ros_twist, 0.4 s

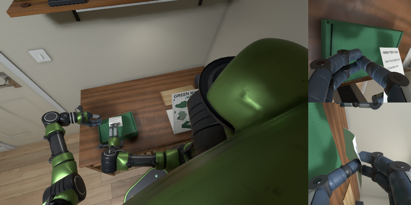R 463 -81 974, 84 -51 -18, 15 -10 98, 0, tips 0 -6 143, 12 7 146, -12 5 144. L 567 -28 946, -14 -48 -87, -25 -83 50, 0, tips 0 4 144, 12 -6 146, -12 -4 147. Base. Head -41 57. Camera 86 -46 1709, 40 -36 -84, -66 -75 0

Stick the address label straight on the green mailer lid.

right_twist: {linear: {x: 0.055, y: -0.003, z: -0.086}, angular: {x: -0.17, y: 0.06, z: 0.13}}
right_gripper: {position: 0.000}
right_thumb: {thumb_x: 0.000, thumb_y: 0.000, thumb_z: 0.000}
right_index: {index_x: 0.000, index_y: 0.000, index_z: 0.000}
right_middle: {middle_x: 0.000, middle_y: 0.000, middle_z: 0.000}
left_twist: {linear: {x: 0.012, y: -0.012, z: -0.006}, angular: {x: 0.00, y: 0.00, z: 0.00}}
left_gripper: {position: 0.000}
left_thumb: {thumb_x: 0.000, thumb_y: 0.000, thumb_z: 0.000}
left_index: {index_x: 0.000, index_y: 0.000, index_z: 0.000}
left_middle: {middle_x: 0.000, middle_y: 0.000, middle_z: 0.000}
cmd_vel: {linear: {x: 0.000, y: 0.000}, angular: {z: 0.000}}
head: {pan: 0.00, tilt: 0.00}
